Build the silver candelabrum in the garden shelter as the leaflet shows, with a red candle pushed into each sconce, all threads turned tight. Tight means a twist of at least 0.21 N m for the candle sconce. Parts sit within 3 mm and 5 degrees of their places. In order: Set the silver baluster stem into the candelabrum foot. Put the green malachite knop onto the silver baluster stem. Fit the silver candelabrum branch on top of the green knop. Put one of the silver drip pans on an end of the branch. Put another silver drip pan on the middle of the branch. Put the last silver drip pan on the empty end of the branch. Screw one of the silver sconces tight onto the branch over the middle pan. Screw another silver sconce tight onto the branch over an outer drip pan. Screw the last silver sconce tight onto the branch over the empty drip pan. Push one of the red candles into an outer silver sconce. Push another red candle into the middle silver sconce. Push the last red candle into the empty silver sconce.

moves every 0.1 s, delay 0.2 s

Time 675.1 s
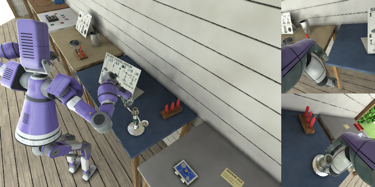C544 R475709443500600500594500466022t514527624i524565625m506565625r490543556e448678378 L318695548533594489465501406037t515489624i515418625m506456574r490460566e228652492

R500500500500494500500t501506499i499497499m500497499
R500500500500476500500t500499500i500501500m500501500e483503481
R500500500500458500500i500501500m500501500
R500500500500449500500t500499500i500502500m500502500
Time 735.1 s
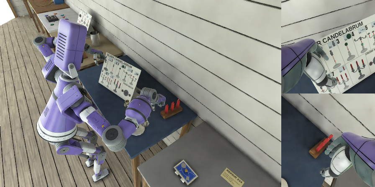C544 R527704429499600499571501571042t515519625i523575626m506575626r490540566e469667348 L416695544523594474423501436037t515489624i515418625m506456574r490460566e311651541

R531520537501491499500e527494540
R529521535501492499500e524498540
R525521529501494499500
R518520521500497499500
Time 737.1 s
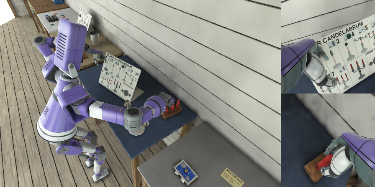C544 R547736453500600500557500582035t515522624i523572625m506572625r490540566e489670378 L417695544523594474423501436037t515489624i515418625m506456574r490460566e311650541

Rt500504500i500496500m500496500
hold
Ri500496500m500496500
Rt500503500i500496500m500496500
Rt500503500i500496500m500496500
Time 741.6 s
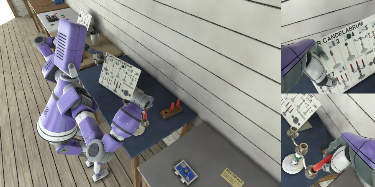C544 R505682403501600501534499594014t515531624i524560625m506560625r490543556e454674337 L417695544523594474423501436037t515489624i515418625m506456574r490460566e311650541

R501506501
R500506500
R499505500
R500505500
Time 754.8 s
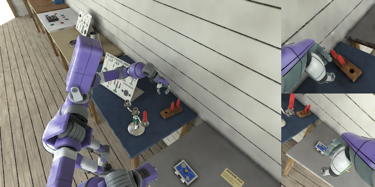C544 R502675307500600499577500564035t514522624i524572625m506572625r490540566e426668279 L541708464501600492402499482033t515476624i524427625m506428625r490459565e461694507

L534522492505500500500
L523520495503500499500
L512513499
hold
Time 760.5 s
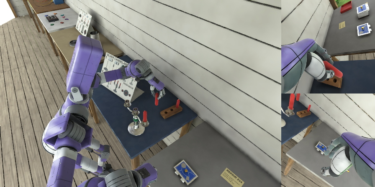C544 R502675306500600500577500564035t514522624i524572625m506572625r490540566e426668279 L523689438503600500411503545014t515469624i524441625m506440625r490458556e469688499

L453482478499519501500e500482505
L453485479500518501500e501483504
L458490482499514501500
L467498487499508501500
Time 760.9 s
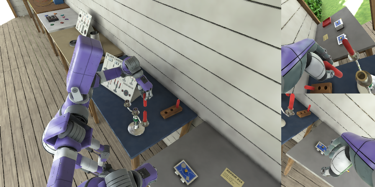C544 R502675306500600500577500564035t514522624i524572625m506572625r490540566e426668279 L503681428504600498427504568014t515469624i524441625m506440625r490458556e470683500

L478501492
L491502496500501501500
hold
hold
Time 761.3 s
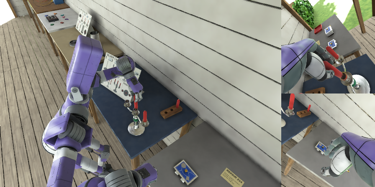C544 R502675306500600499577500564035t514522624i524572625m506572625r490540566e426668279 L490680423503600498434504575014t515469624i524441625m506440625r490458556e470681500

L500500500
hold
hold
L500499499
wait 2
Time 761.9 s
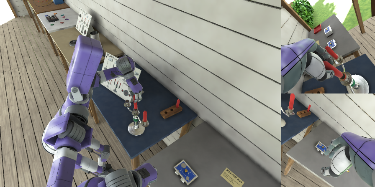C544 R502675306500600499577500564035t514522624i524572625m506572625r490540566e426668279 L490680423503600498435503576014t515469624i524441625m506440625r490458556e471681500

hold
L500501500
L499504500501500502500
L499506500
L500506500
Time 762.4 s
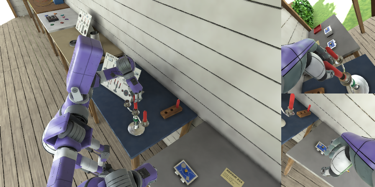C544 R502675306500600499577500564035t514522624i524572625m506572625r490540566e426668279 L490680422503600498435503576014t515469624i524441625m506440625r490458556e471680499

L500505500
L500505500
L500505500
L500506500
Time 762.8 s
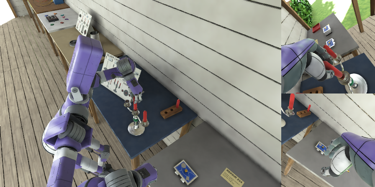C544 R502675306500600499577500564035t514522624i524572625m506572625r490540566e426668279 L490682422501600499434502576014t515469624i524441625m506440625r490458556e471682500

L500506500
L500505500
L500505500
L500505500
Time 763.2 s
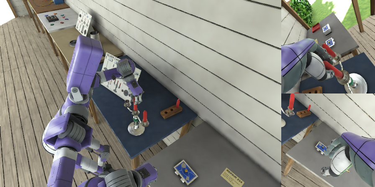C544 R502675306500600499577500564035t514522624i524572625m506572625r490540566e426668279 L490685422501600499434502575014t515469624i524441625m506440625r490458556e470683500

L500506500
L500506500
L500505500
L500505500
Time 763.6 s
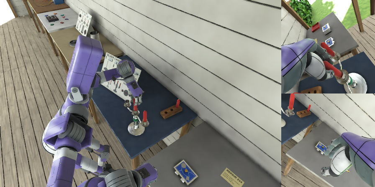C544 R502675306500600499577500564035t514522624i524572625m506572625r490540566e426668279 L490687422501600499434502576014t515469624i524441625m506440625r490458556e469685501

L500505500
L500505500
L500503500
L500500500
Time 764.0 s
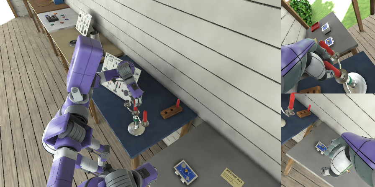C544 R502675306500600499577500564035t514522624i524572625m506572625r490540566e426668279 L490689422501600499434502576014t515469624i524441625m506440625r490458556e468687501

Lt502485496m500506498r500499499
hold
hold
hold
hold
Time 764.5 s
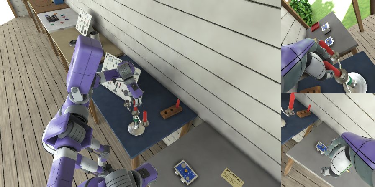C544 R502675306500600499577500564035t514522624i524572625m506572625r490540566e426668279 L490689422501600499434502575014t515469624i524440625m506440625r490457555e468687501

Lt502487496
Lt501494498i499503499m500503499
L500500501t500501500i500499500m500499500
Li500499500
Lt500501500i500498500m500498500
Lt500502500i500498500m500498500
Lt500504500i500496500m500496500
Lt500508500i500490500m500491500r500502505
Lt500506500r500501505
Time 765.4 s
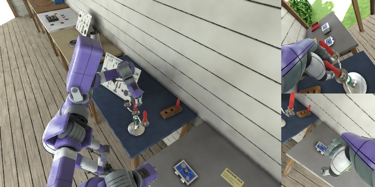C544 R502675306500600499577500564035t514522624i524572625m506572625r490540566e426668279 L490689423501600499434502576020t515472624i524437626m507437625r490457555e468687501

Lr500501505
Lr500501505
Li499500500r500501505
Lr500501504
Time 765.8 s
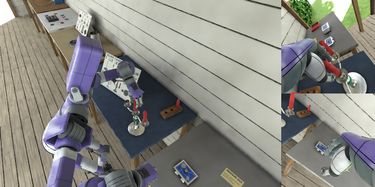C544 R502675306500600499577500564035t514522624i524572625m506572625r490540566e426668279 L490689423501600499434502576035t515478624i524428626m507428625r490459561e468687501

hold
hold
L500492500
L500482500
L506476503500499500500
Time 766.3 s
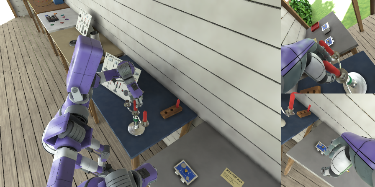C544 R502675306500600499577500564035t514522624i524572625m506572625r490540566e426668279 L490689423501600499434502575035t515478624i523428626m507428625r490460566e468687501

L515474507500498500500
L528485514500493501500
L539501519500487500500
L544513523501484500500
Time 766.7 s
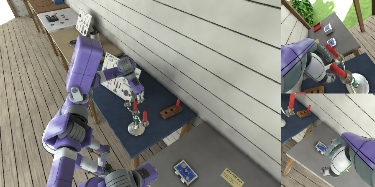C544 R502675306500600499577500564035t514522624i524572625m506572625r490540566e426668279 L493680424501600499433502575035t515478624i523428626m507428625r490460566e470681500

L545517524501483500500
L544519523500483500500
L543520523500483499500
L544522523501483499500
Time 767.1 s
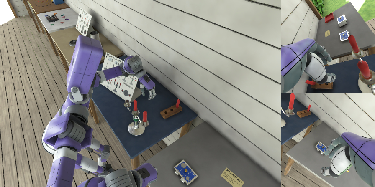C544 R502675307500600499577500564035t514522624i524572625m506572625r490540566e426668279 L511683434500600499419500558035t515478624i523428626m507428625r490460566e469682502

L544523523501483499500
L543523523500482499500
L542523523500483499500
L541524522501483499500
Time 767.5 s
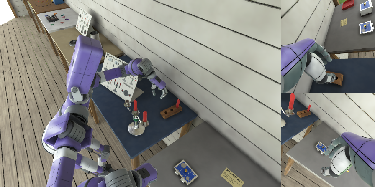C544 R502675306500600499577500564035t514522624i524572625m506572625r490540566e426668279 L530692444499600500407500536035t515478624i523428626m507428625r490460566e468685502

L542525523501483499500
L542525523501483499500
L541526523500483499500
L540527522500483499500
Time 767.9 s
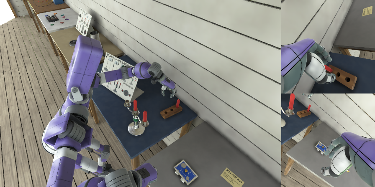C544 R502675306500600499577500564035t514522624i524572625m506572625r490540566e426668279 L548702454499600500401499512035t515478624i523428626m507428625r490460566e470688498

L538527521501484499500e512498481
L531524517501488499500
L523520513501494499500
L513513507
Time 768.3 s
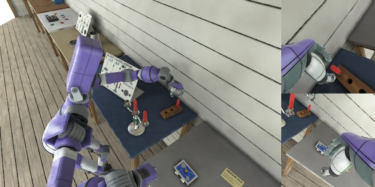C544 R502675306500600499577500564035t514522624i524572625m506572625r490540566e426668279 L565714464499600500401499487035t515478624i523428626m507428625r490460566e475688490

L505506503
hold
hold
hold
